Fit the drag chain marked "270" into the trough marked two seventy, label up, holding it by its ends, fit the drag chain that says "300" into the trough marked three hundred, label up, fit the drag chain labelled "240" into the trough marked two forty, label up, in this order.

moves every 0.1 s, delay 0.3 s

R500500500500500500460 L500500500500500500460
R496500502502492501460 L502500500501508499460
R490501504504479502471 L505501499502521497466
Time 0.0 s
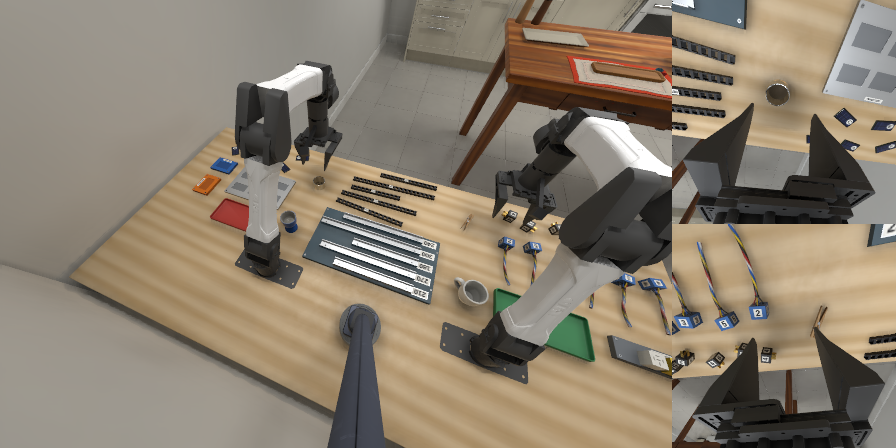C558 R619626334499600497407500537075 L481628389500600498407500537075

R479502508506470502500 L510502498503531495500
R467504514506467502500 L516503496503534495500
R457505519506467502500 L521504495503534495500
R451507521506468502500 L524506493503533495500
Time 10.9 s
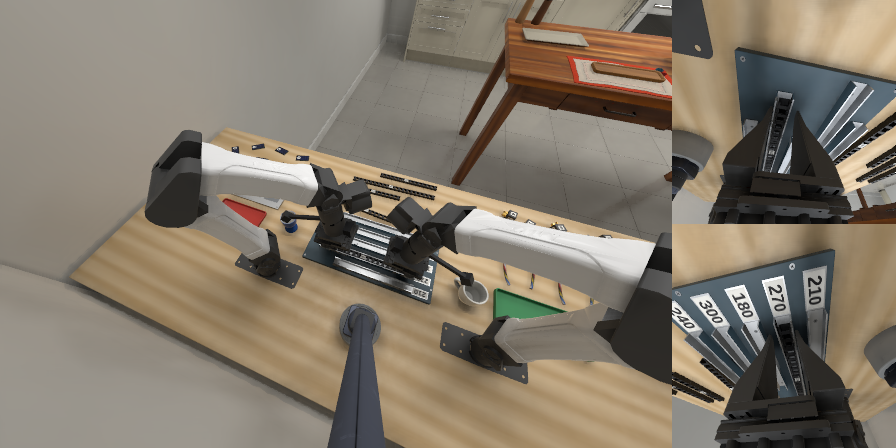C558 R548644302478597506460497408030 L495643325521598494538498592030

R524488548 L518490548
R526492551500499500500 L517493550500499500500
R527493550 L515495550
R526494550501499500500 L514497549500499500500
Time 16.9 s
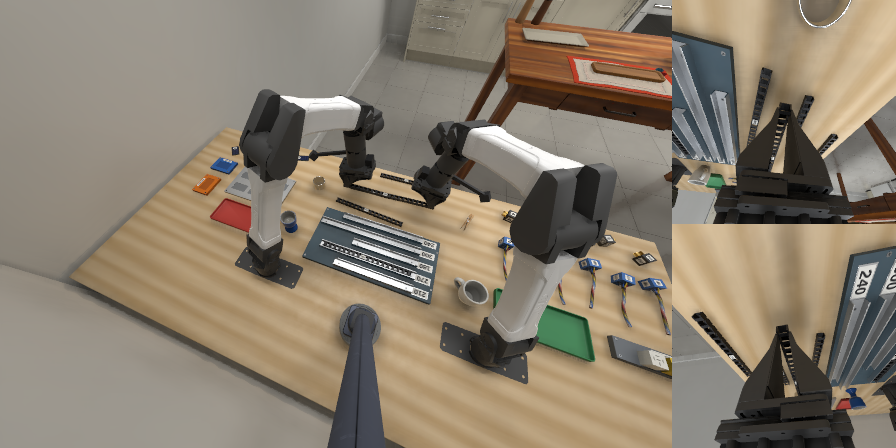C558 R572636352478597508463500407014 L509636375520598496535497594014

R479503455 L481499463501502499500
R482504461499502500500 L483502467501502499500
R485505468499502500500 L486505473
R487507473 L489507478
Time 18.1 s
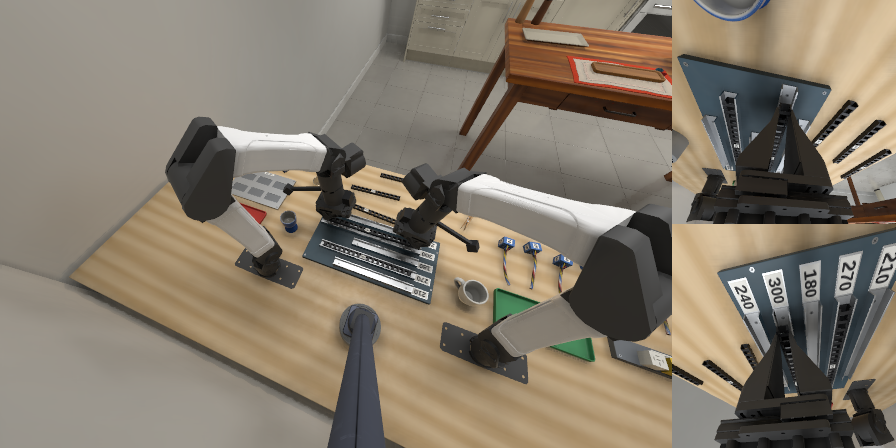C558 R555640321477597508461498408014 L494640346521598495537497593014

R499512499498501496500 L502511501502500504500
R499511501498500497500 L501510502
R498508500 L501508501501500501500
R498506500 L502506501501500501500
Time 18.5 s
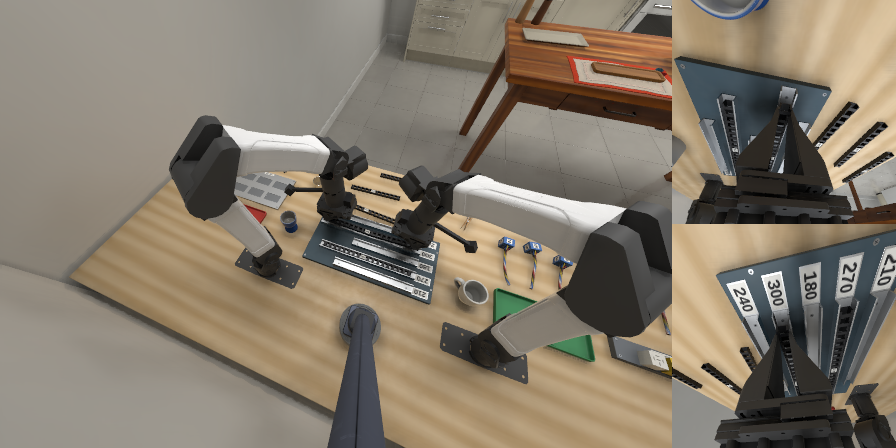C558 R555642321481598506460498408014 L495642346518598496538497593014

hold
hold
hold
R499502499500501500516 L502502501500500500516
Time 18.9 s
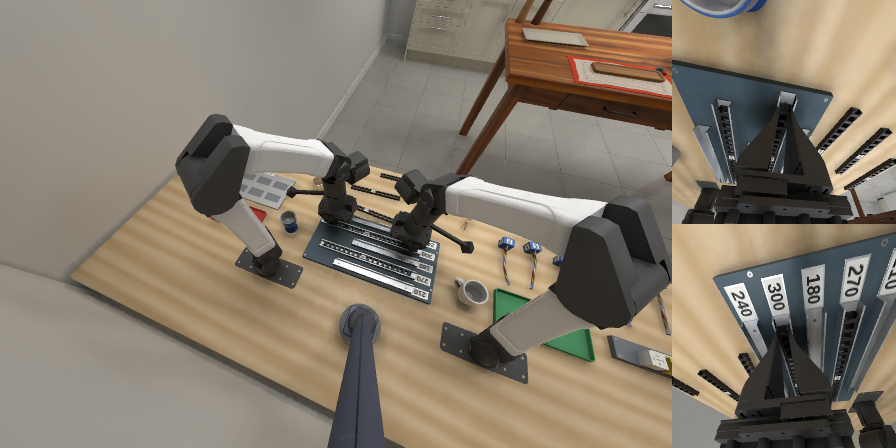C558 R555645321483598505460498408014 L495644346515599497538497593014

hold
R499503498
hold
R499496499 L502495502501500499500
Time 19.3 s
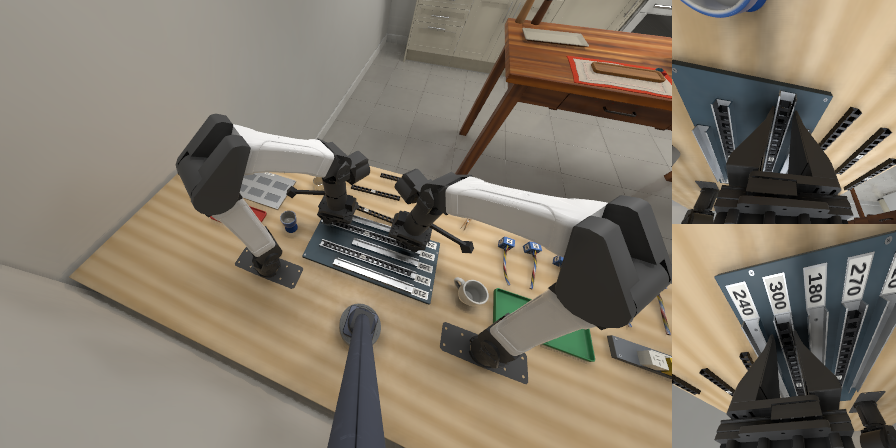C558 R555644322483598507460499409030 L495644346515599497537497593030

R499486500 L502486502
R497478509500500502500 L505477510500502498500
R496474523502502504500 L509472525500503496500
R494477537503503506500 L512475539499504494500
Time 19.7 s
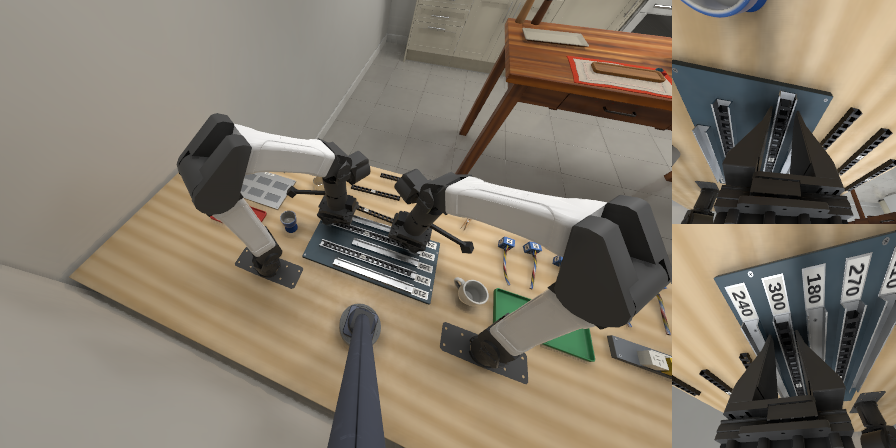C558 R555644321483598506459498409030 L495644346515599497537497593030

R493485544503504507500 L514484546498504493500
R493498543502504507500 L514497544497504494500
R494510538502504506500 L512510537497504495500
R495519529501503504500 L508520526498503496500
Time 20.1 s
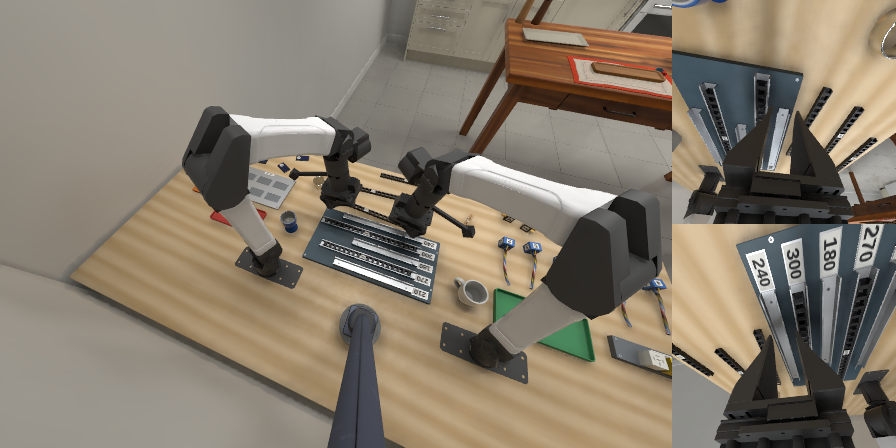C558 R553635332478597509457499410030 L498634357521598496541495591030

R496524517501501503500 L505525515
R497523508 L503523508
R499519503 L501519503
R501513502 L500513501499500500500
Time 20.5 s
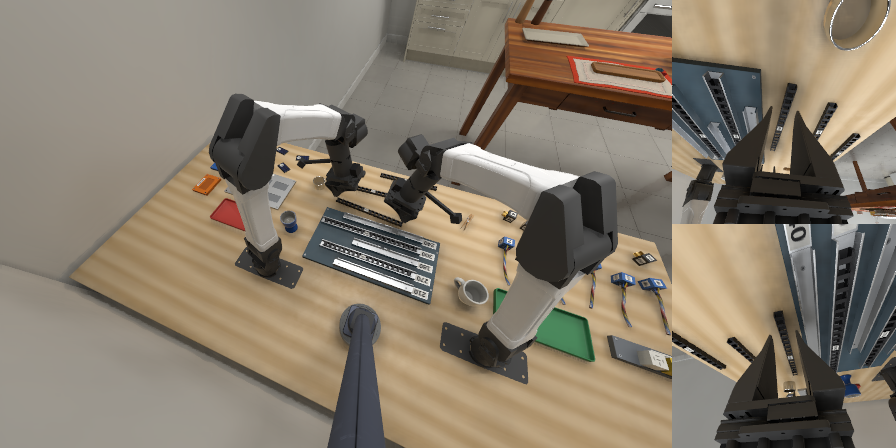C558 R551639345471595513453498412030 L503639370527596492545495589030

L499507499
R501504499
hold
hold
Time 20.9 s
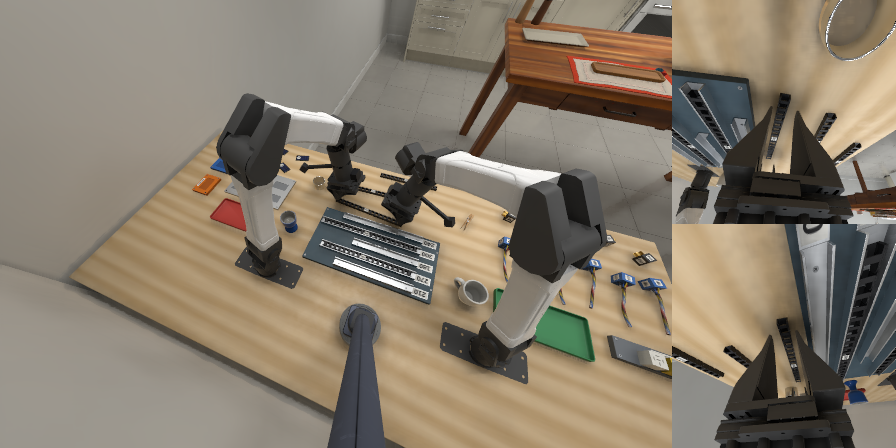C558 R551645346470595514453498412030 L504645372527596492545495589030

R500507500 L500506500
R499510501 L501510500
R499511502499501500500 L501511500
R499509501 L501509499
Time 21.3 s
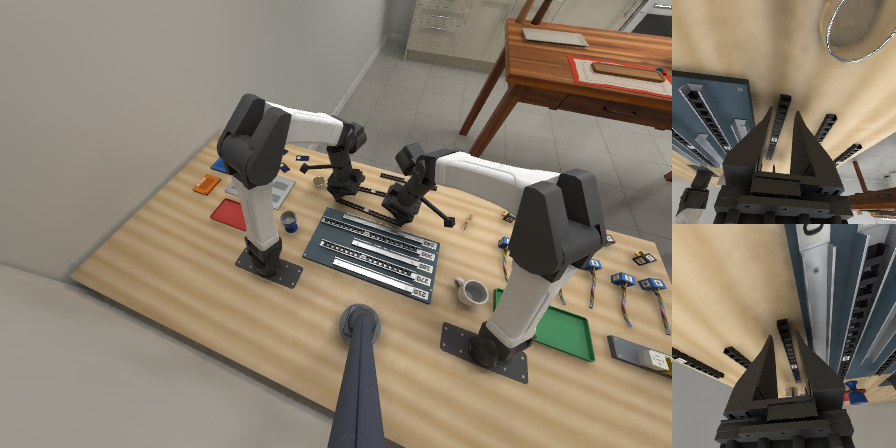C558 R550645346470595514453498412030 L503645372527596492545495589030

R500507501 L500508499
R500505500 L500507499
R499504499500500500500
hold
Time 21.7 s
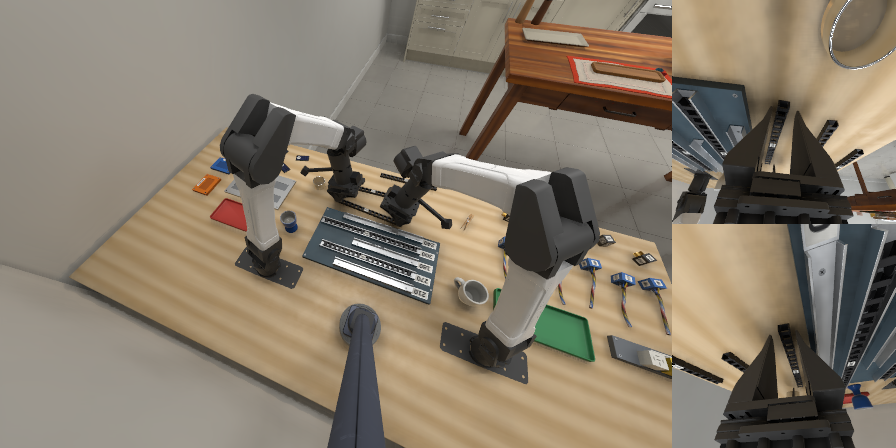C558 R550648347471595513453498412030 L504648372527596492545495589030

hold
R500502500500500500470 L500502499499500500470
hold
hold
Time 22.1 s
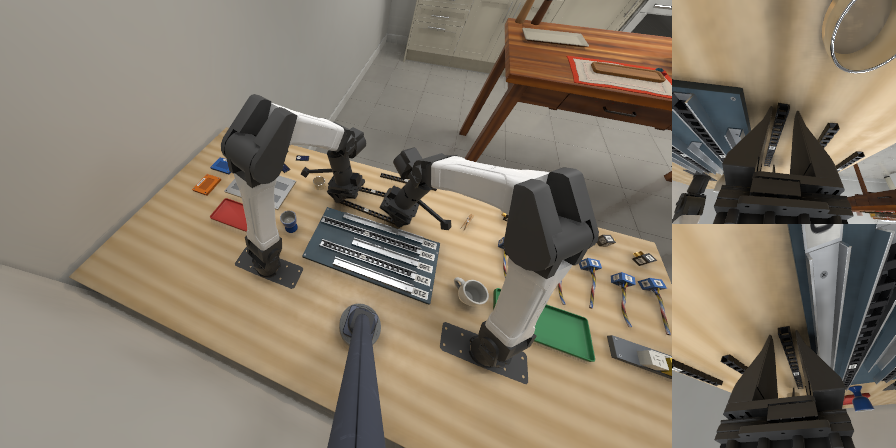C558 R550649347470595514453498412030 L504649372527596492545495589030

hold
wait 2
R500492499 L500493499
R501483498 L500484498
R504472495 L502474493
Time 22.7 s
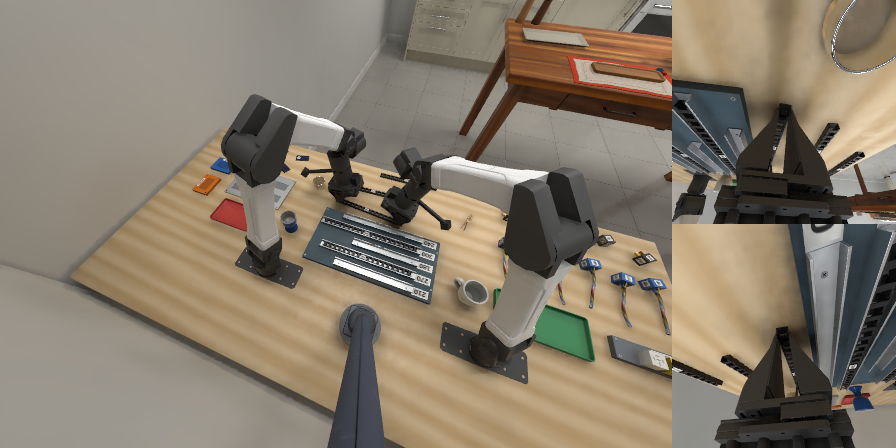C558 R550649347470595514453498412014 L504649372527596492545495589014

R505466489500498500500 L503469488499498500500
R511469480500497499500 L508471476499497499500
R516477474501495499500 L512478466499496499500
R518488471501495500500 L514488462499495499500
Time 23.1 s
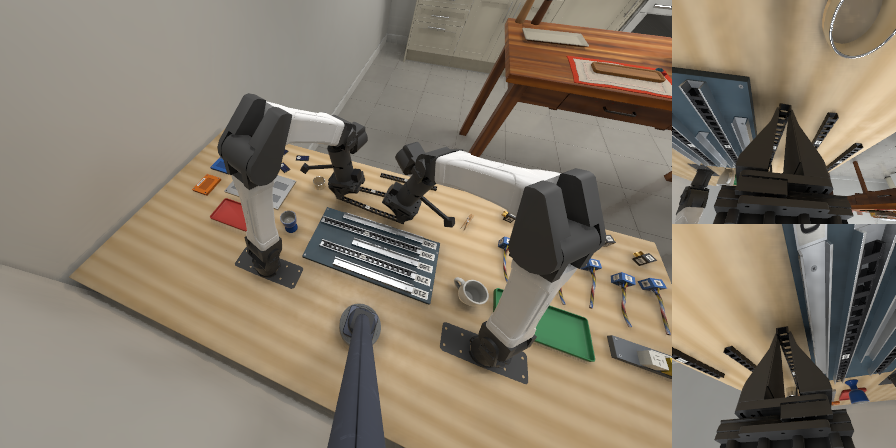C558 R551643346470594513452497412014 L505643370527596491545495589014

R517498474501495500500 L513498465499495500500
R513505478501496500500 L510505471
R509508483501497500500 L507507478500497500500
R505509490 L504508487
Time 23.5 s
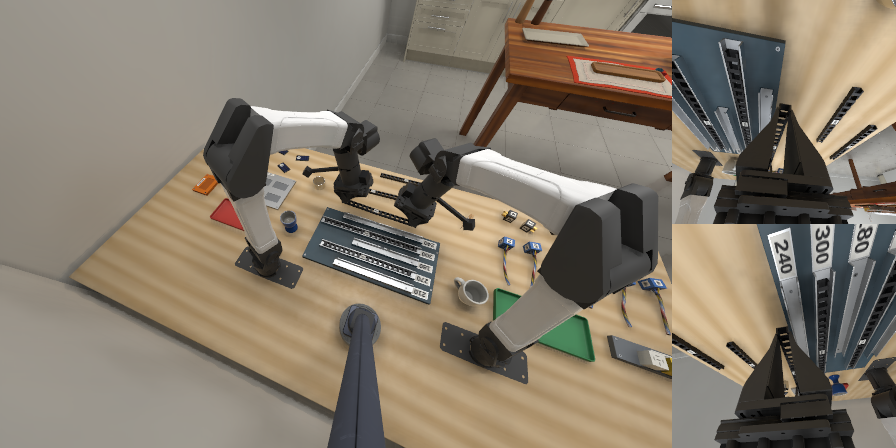C558 R557635335470595512457498410014 L510636356529595491540496592014

R501509496501498500500 L502508494
R500506499 L501506498
hold
hold
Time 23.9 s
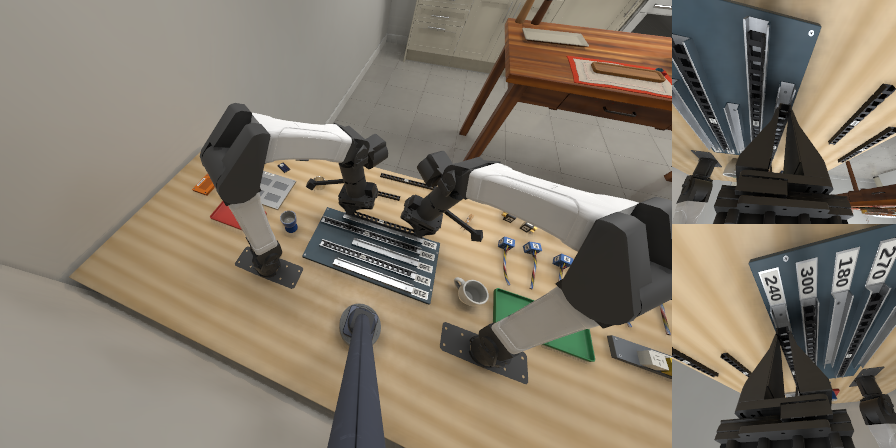C558 R559639330470595511459498409014 L512638350529595492538496592014

hold
R499505501499499498500 L501505500501500502500
R498510501499499496500 L501509500501500504500
R499512502498500496500 L501512500501500504500
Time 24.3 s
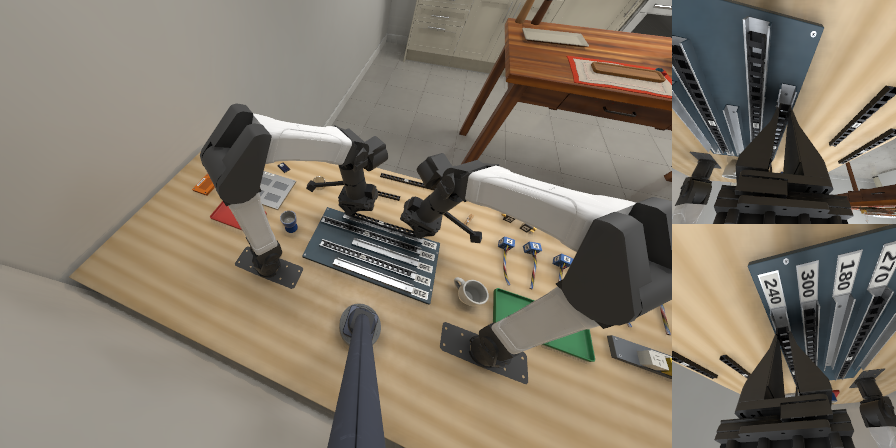C558 R559640330470595512460498409014 L512639350529595492538496592014

R500510502499500497500 L501511500501500503500
R500508502 L500509500
R500505502 L500506500
L500504500500500501500
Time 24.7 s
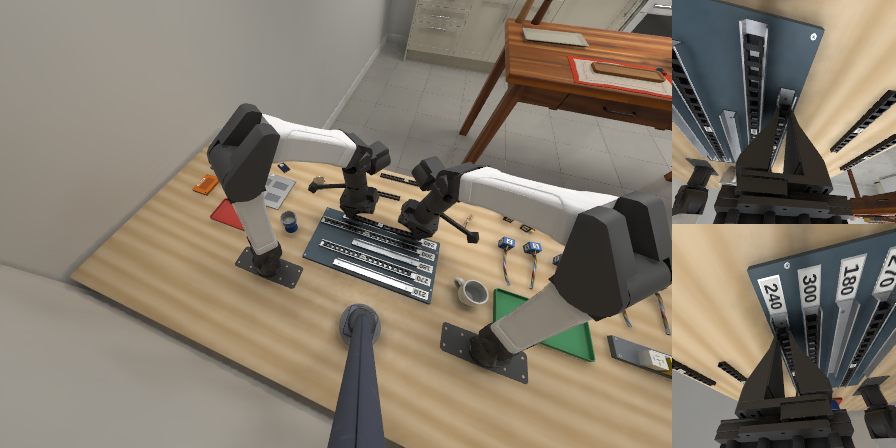C558 R559643330474596509460498409014 L513643350525596493538497592014

hold
R499503501
R499503501
R499503501500500499516 L500504500500500501516
